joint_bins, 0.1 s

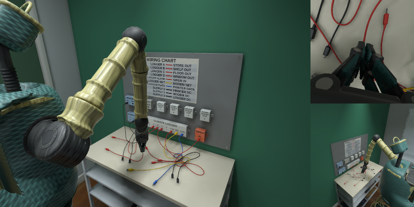R joints 131 -1 9 123 -39 3 1, 624 -104 82, 17 16 -97, 70 -71 0, 2. Torso joints 708. Camera -180 -747 766, 79 52 -34, 54 -84 -2

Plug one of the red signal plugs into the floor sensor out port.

127 131 136 128 117 123 116 0 128
